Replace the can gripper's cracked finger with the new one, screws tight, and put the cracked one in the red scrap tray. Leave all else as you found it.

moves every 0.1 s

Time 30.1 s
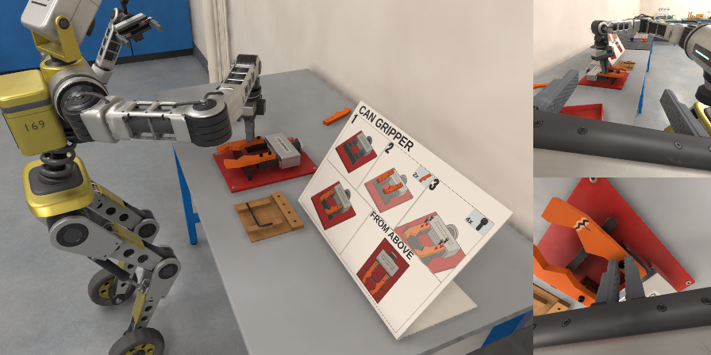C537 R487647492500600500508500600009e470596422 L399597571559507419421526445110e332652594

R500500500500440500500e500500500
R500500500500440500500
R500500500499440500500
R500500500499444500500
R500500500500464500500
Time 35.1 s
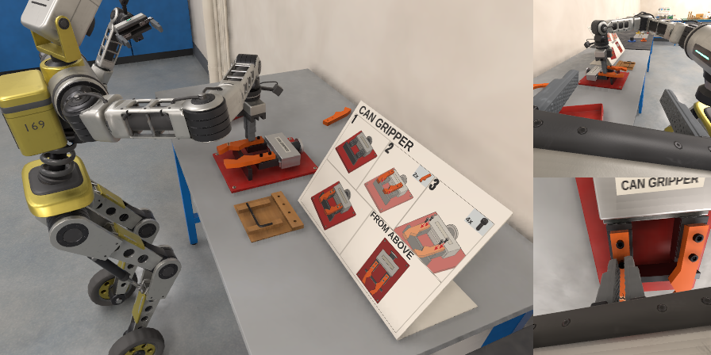C537 R487647492500600500558500419008e469593422 L399597571559507419421526445110e332652594

R500500500500440500500
R500500500500439500500e500500500
R500500500500439500500
R500500500500440500500
R500500500500440500500
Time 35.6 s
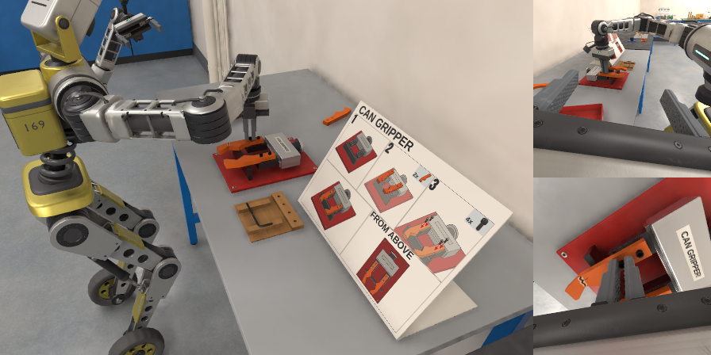C537 R487647492500600500600500506008e469594422 L399597571559507419421526445110e332652594

R500500500500440500500
R500500500499440500500e500499500
R500500500499440500500
R500500501500440500500
R500500500500440500500
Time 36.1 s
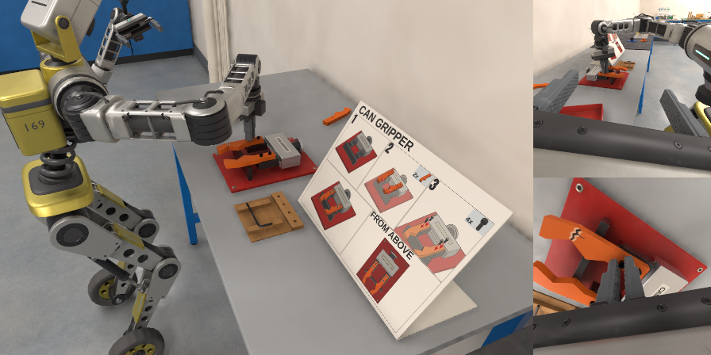C537 R487647492500600500529500596008e470595422 L399597571559507419421526445110e332652594

R500500500500440500500
R500500500500440500500
R500499500500440500500e500500500
R500500500499440500500
R500499500499444500500
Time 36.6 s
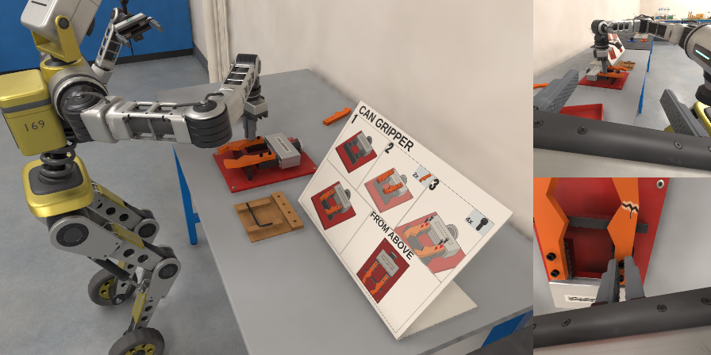C537 R487647492500600500428500569008e470596422 L399597571559507419421526445110e332652594

R500497500500464500500
R500493500
R500489500500498500500
R500487500
R500491500
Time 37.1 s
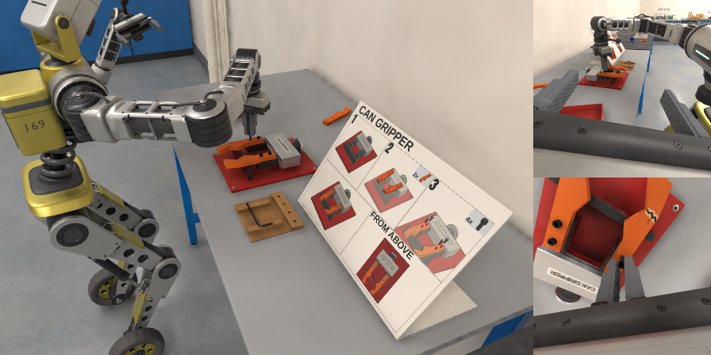C537 R487644492500600500410500543008e470596423 L399597571559507419421526445110e332652594

hold
hold
hold
R501495498500504500500
R502489494500510500500
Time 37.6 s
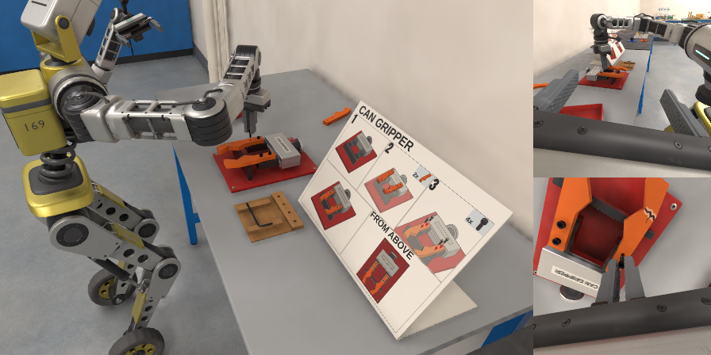C537 R487641492500600500412500547008e470595422 L399597571559507419421526445110e332652594

R507487483500528500500e495491488
R512488471500546500500
R515493464500555500500
R515498461500556500500
R516500460500557500500
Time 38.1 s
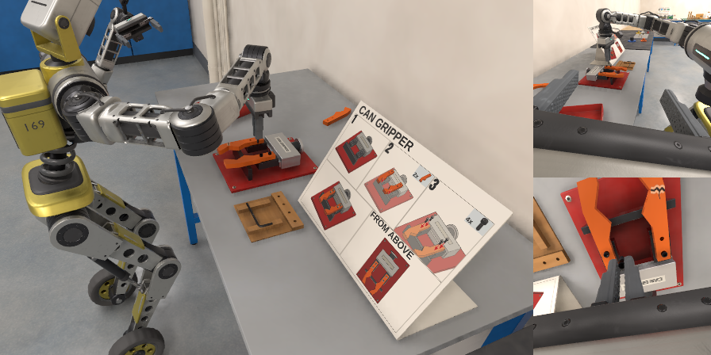C537 R493637477500600500469500595008e465594412 L399597571559507419421526445110e332652594

R516499460500557500500
R516499461500557500500
R516500461500556500500e488501481
R516501461500556500500e487501481
R515503462500557500500
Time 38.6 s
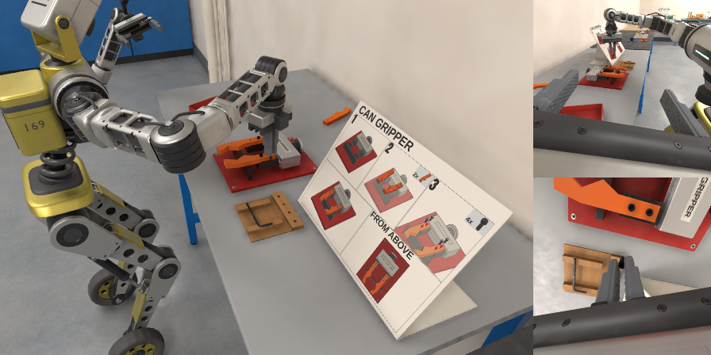C537 R502637456500600500567500574008e458595400 L399597571559507419421526445110e332652594

R513510467500557500500
R511518473499555500500
R508525481499549500500
R506529487500540500500
R503524494500523499500
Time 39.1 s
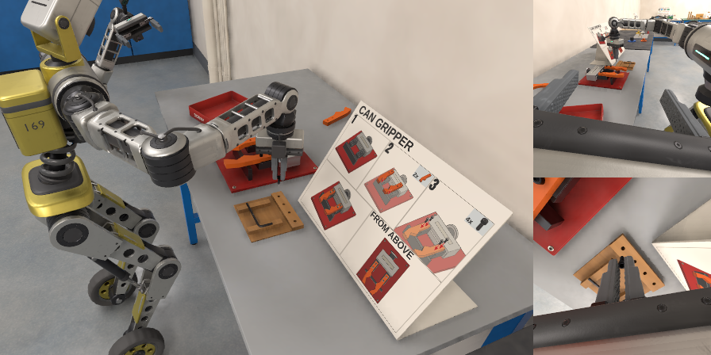C537 R507648443499600500599501486008e454599394 L399597571559507419421526445110e332652594

R501516498500508499500
R499508500
hold
hold
hold
R500506500
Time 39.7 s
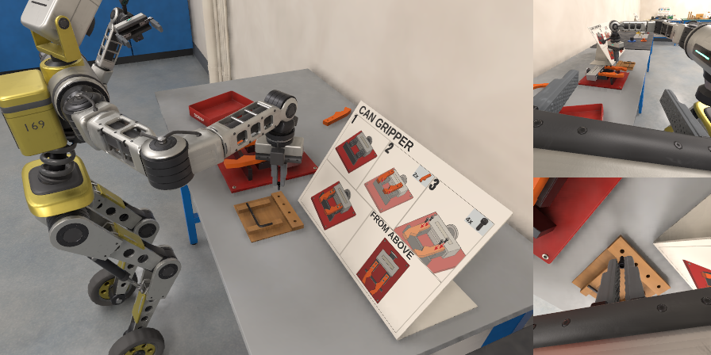C537 R507651442500600500599500483008e454600394 L399597571559507419421526445110e332652594

R501511500
R501512500
R500510501
R500508501
R500507500
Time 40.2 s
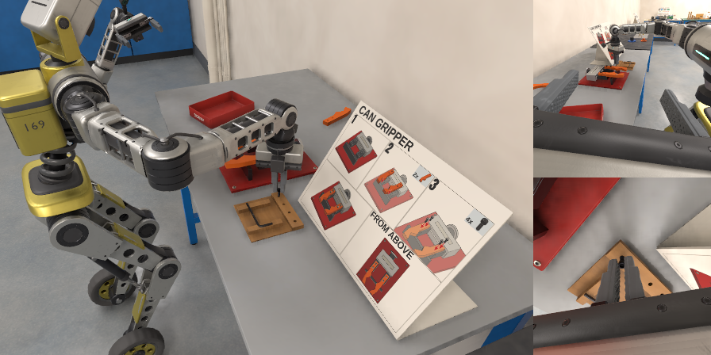C537 R507657443500600500599500483008e454601394 L399597571559507419421526445110e332652594

R500508500
R500508500
R500505500
hold
hold
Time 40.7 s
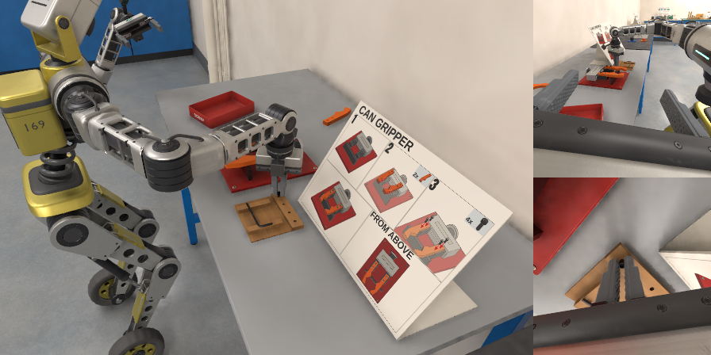C537 R507660443500600500599500483008e454602394 L399597571559507419421526445110e332652594

R500494500500503500507
R500486502500509500500
R499473506500528500500e502490504
R497464510500546500500
R495464516500555500500
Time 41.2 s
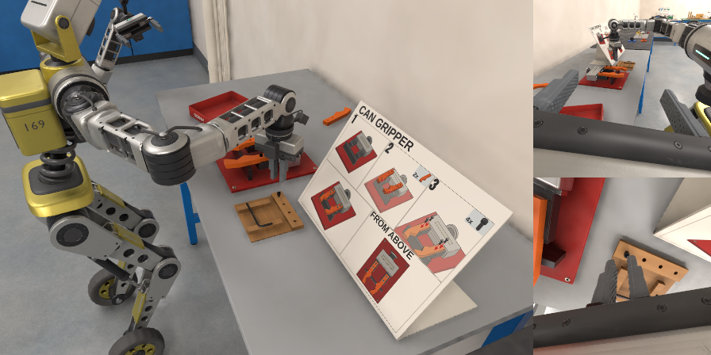C537 R506649445500600500585500448015e455599395 L399597571559507419421526445110e332652594

R494472521500557500500
R492483530500557500500
R490492538500557500500
R489498542500557500500
R488500543501557500500e514491524
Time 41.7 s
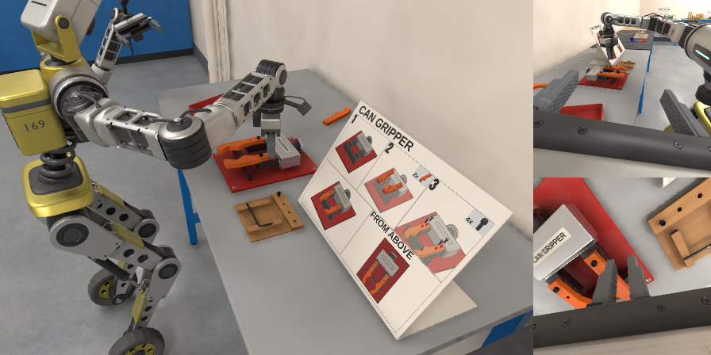C537 R501641464500600500487500401015e461596403 L399597571559507419421526445110e332652594

R488500544501557500500
R488500543500557500500
R488500543500557500500
R488501543501557500500
R489506540501555500500
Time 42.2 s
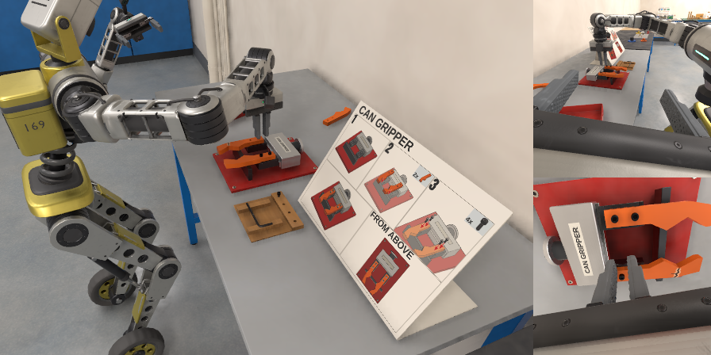C537 R495641487500600500408500461015e468592419 L399597571559507419421526445110e332652594

R491511534500550500500e508496528
R495513521500532500500
R498512509
R499512501
R500509499
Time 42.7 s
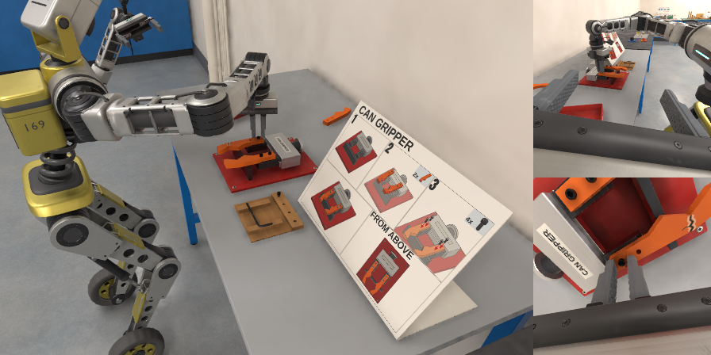C537 R493648495500600500400500498015e470592426 L399597571559507419421526445110e332652594

R500505499
hold
hold
hold
R500500500500476500485
R500500500500451500500
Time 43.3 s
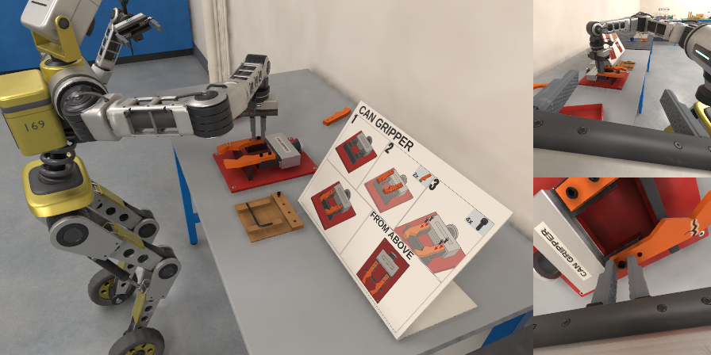C537 R493648495500600500400500494015e470593426 L399597571559507419421526445110e332652594

R500500500500441500500
R500500500500440500500
R500500500500440500500
R500500500499440500500e500499501
R500500500499440500500
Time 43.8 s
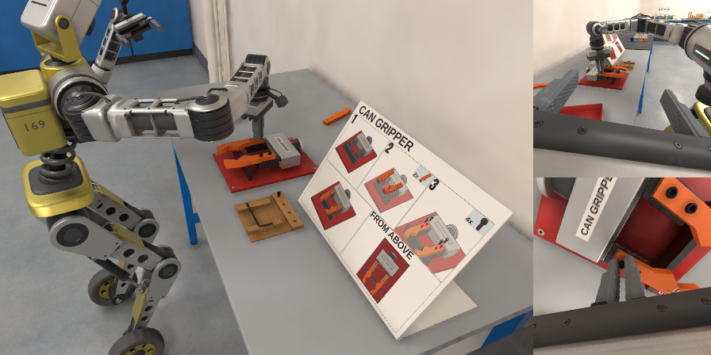C537 R493648495500600500468500405009e470594426 L399597571559507419421526445110e332652594

R500500500500440500500
R500500500500440500500
R500500500500440500500
R500500500500440500500e500499500
R500500500500440500500
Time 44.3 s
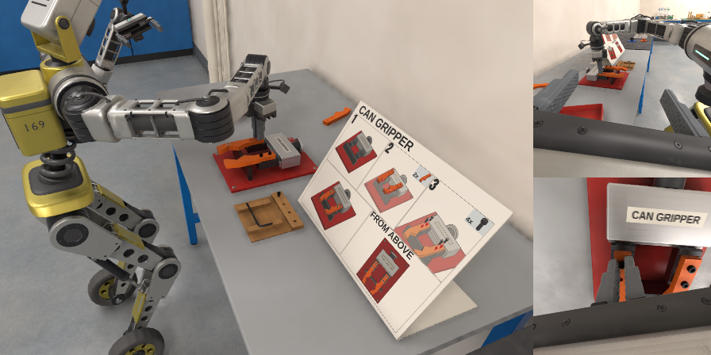C537 R493648495500600500562500422009e470595426 L399597571559507419421526445110e332652594

R500500500500439500500
R500500500499440500500
R500500500499440500500
R500500500500440500500
R500500500500440500500
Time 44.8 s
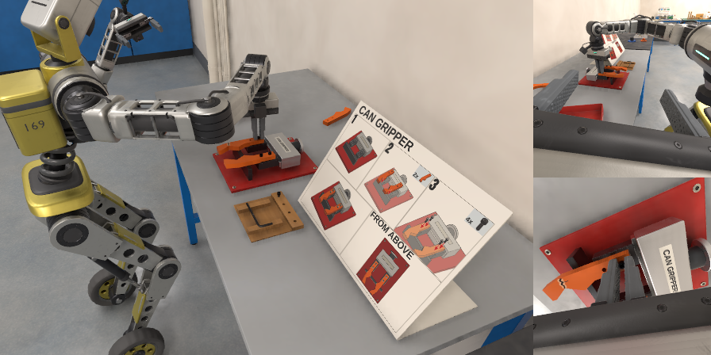C537 R493648495500600500595500532009e471597426 L399597571559507419421526445110e332652594

R500500500500440500500e500499500
R500500500500440500500
R500500500500440500500
R500500500500440500500
R500500500499440500500
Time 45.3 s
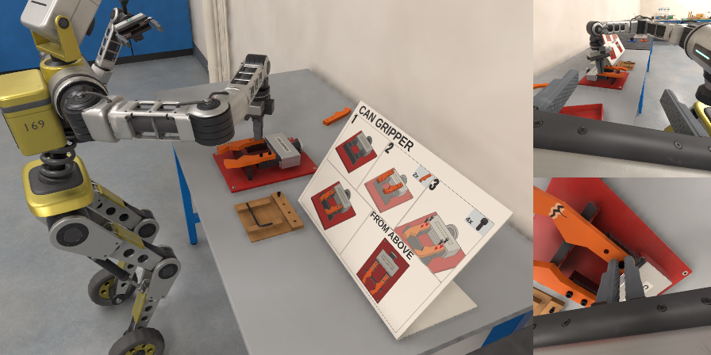C537 R493648495500600500525500597009e471597426 L399597571559507419421526445110e332652594

R500500500499440500500
R500500500499439500500e500498501
R500500500500439500500
R500500500500444500500
R500500500500465500500
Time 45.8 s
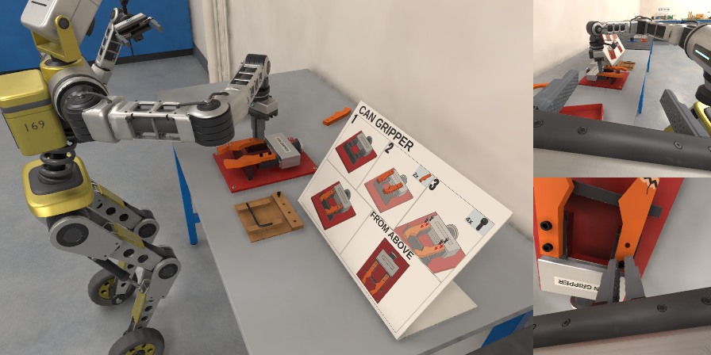C537 R493648495500600500425500566009e471598426 L399597571559507419421526445110e332652594

R500500500500487500500
hold
hold
R500500500500525500515
R500500500500549500506
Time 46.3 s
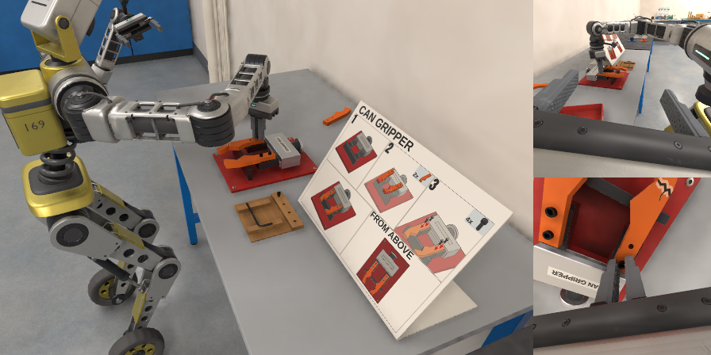C537 R493648495500600500420500560023e471598426 L399597571559507419421526445110e332652594

R500500500500559500500e500497501
R500500500500560500500
R500499500500560500500
R500500500500560500500
R500500500500560500500
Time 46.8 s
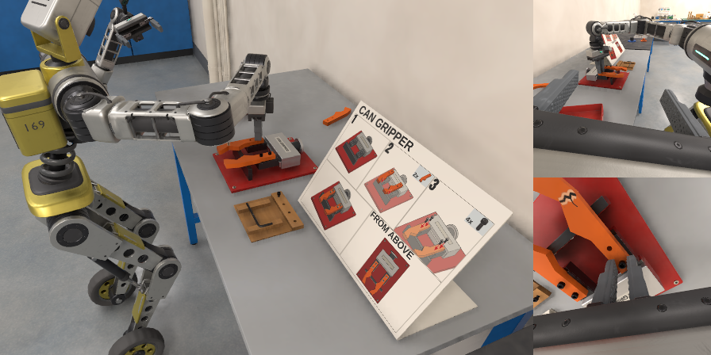C537 R493648495500600500517500599015e471597426 L399597571559507419421526445110e332652594

R500500500501560500500e500497500
R500500500501560500500
R500500500500560500500
R500500500500560500500
R500500500500560500500e499495499
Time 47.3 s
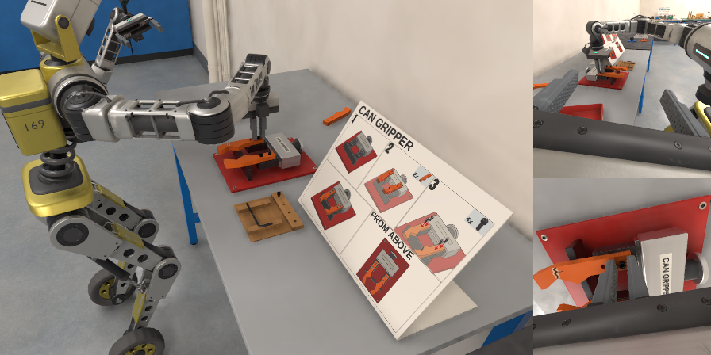C537 R493648495500600500596500529015e471597426 L399597571559507419421526444110e332652594

R500500500500560500500
R500500501500560500500
R500500500500560500500
R500500500500560499500
R500500500500560499500
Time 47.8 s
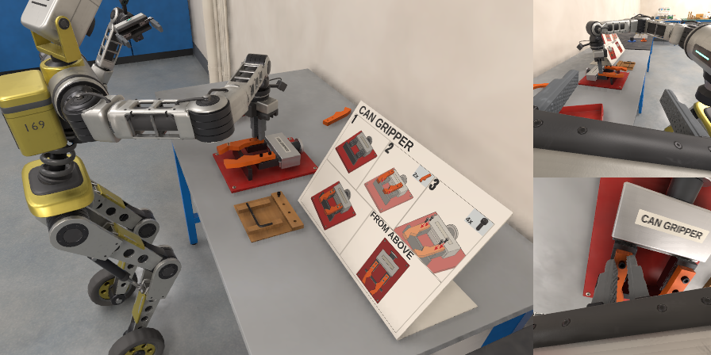C537 R493648495500600500569500428015e471595426 L399597571559507419421526445110e332652594

R500500500500560500500
R500500500500561500500e500497501
R500500500500561500500
R500500500500560500500
R500500500501560500500e499496498
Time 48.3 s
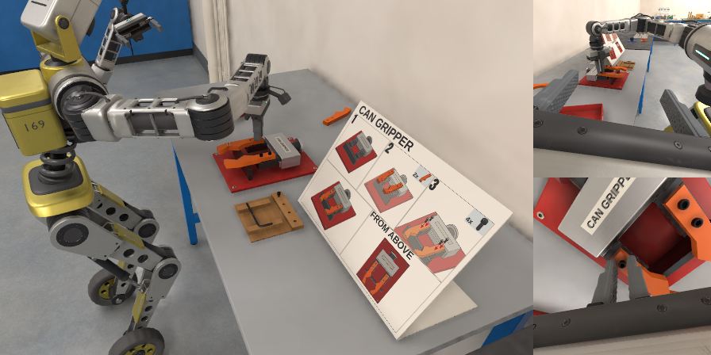C537 R493648495500600500466500406015e470595426 L399597571559507419421526445110e332652594

R500500500500560500500
R500499500500560500500
R500500500500560500500
R500500500500556500500
R500500500500535500500
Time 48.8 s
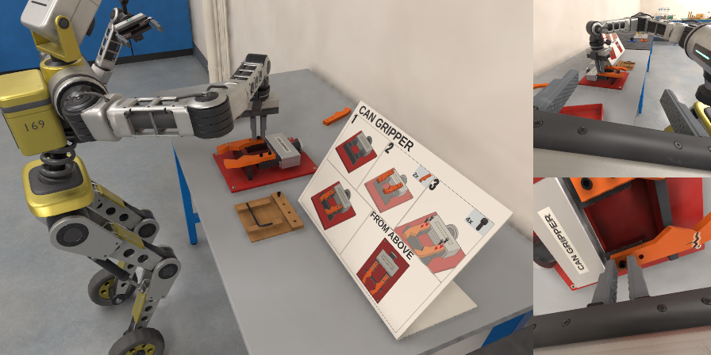C537 R493648495500600500401500487015e470593426 L399597571559507419421526445110e332652594

R500500500500513500500
hold
hold
R500500500500475500493
R500500500500451500500e500500500
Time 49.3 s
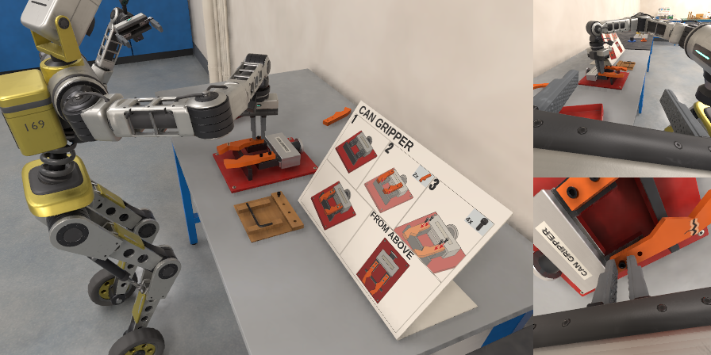C537 R493648495500600500401500485009e470594426 L399597571559507419421526445110e332652594

R500500500500441500500
R500500500500440500500
R500500500500440500497
R500500500500440500500e500500500
R500500500500440500500
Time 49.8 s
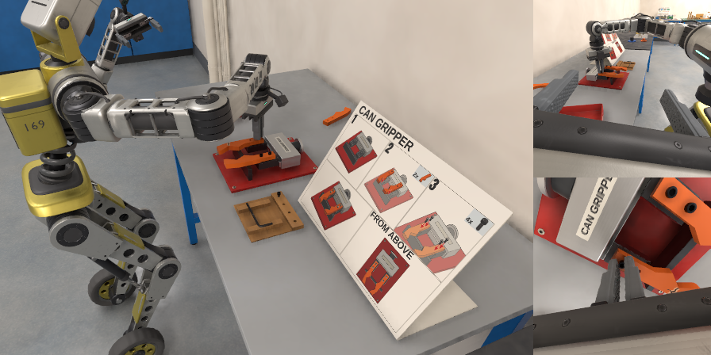C537 R493648495500600500468500405008e470594426 L399597571559507419421526445110e332652594

R500500500500440500500
R500500500500440500500
R500500500500440500500
R500500500500440500500e500501500
R500500500500440500500
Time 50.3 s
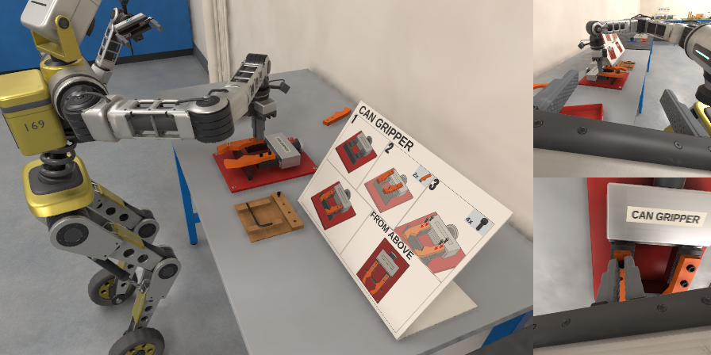C537 R493648495500600500571500429008e471595426 L399597571559507419421526445110e332652594

R500500500500439500500
R500500500500439500500
R500500500500440500500e500500500
R500500500500440500500
R500500500500440500500
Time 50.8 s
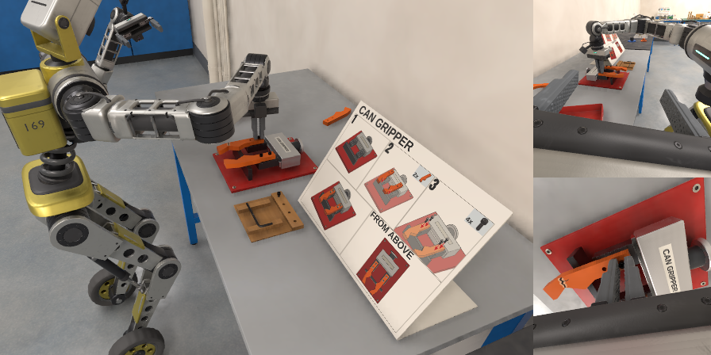C537 R493648495500600500595500532008e471596426 L399597571559507419421526445110e332652594

R500500500500440500500
R500500500500440500500
R500500500500440500500e500500500
R500500500500440500500
R500500500500440500500
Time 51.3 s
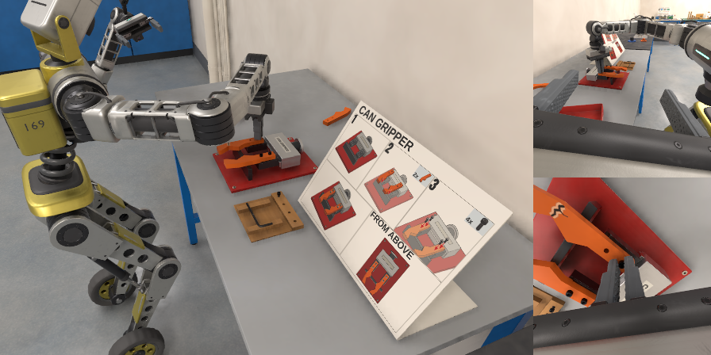C537 R493648495500600500514500599008e471597426 L399597571559507419421526445110e332652594

R500500500500440500500
R500500500500440500500e500498501
R500500500499440500500
R500500500499444500500
R500500500500464500500
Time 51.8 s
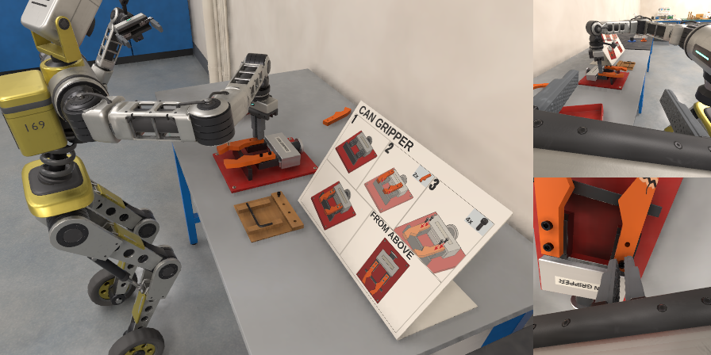C537 R493648495500600500419500559008e471597426 L399597571559507419421526445110e332652594

hold
R500500500500498500500
hold
R500500500500504500507
R500500500500525500500
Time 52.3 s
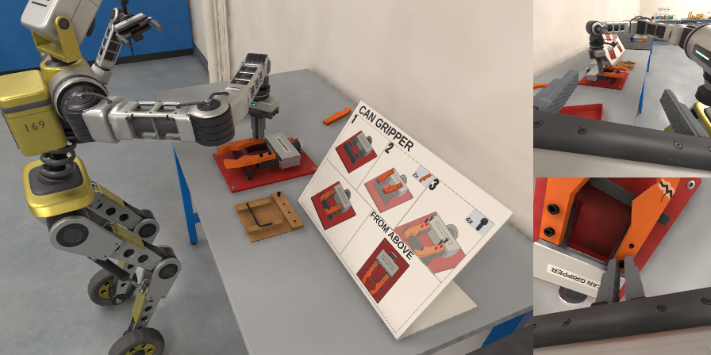C537 R493648495500600500414500550008e471598426 L399597571559507419421526445110e332652594

R500500500500547500500
R500500500500558500500
R500500500500560500500e500498500
R500500500500560500500
R500500500500560500500
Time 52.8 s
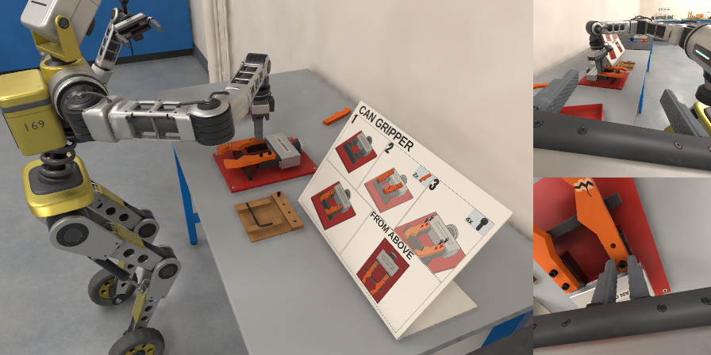C537 R493648495500600500495500600015e471597426 L399597571559507419421526445110e332652594

R500501500500560500500e499496498
R500500500500560499500
R500499500500560499500
R500500500501560500500
R500501500501560500500
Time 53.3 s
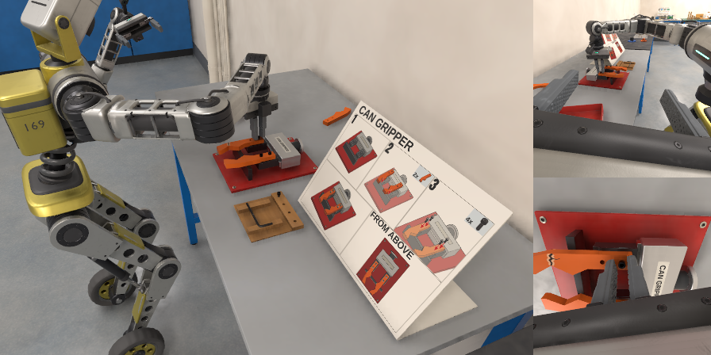C537 R493648495500600500587500549015e471596426 L399597571559507419421526445110e332652594

R500500500500560500500
R500500500500560500500e500497501
R500500500500560500500
R500500500500560500500
R500500500500560500500
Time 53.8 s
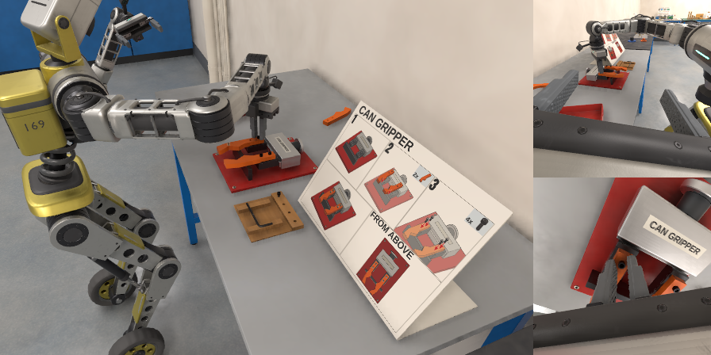C537 R493648495500600500583500444015e471596426 L399597571559507419421526445110e332652594

R500500500500560500500e499495499
R500500500500560500500
R500499500500560499500
R500500500500560500500
R500500500500560500500
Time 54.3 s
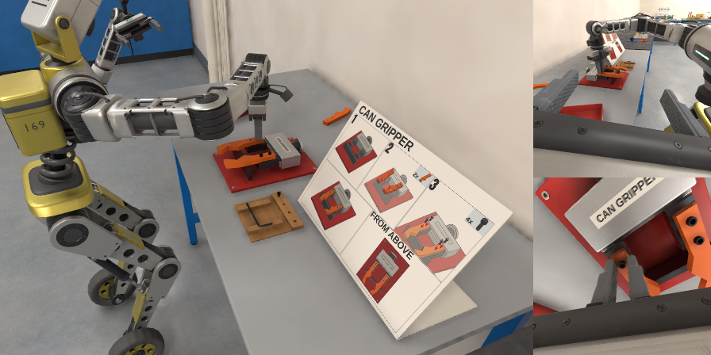C537 R493648495500600500499500400015e470594426 L399597571559507419421526445110e332652594

R500500500500561500500
R500500500500560500500
R500500500500560500500e499494499
R500500500500560500500
R499500500500556500500
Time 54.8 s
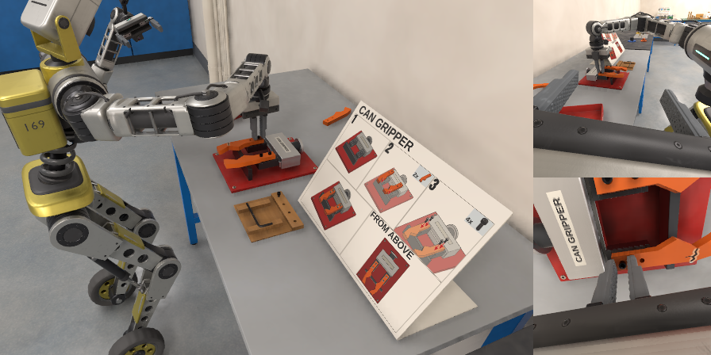C537 R493648495500600500410500457015e470593426 L399597571559507419421526445110e332652594

R500501500500536500500
hold
R500500500500502500500
hold
hold
R500500500500475500492
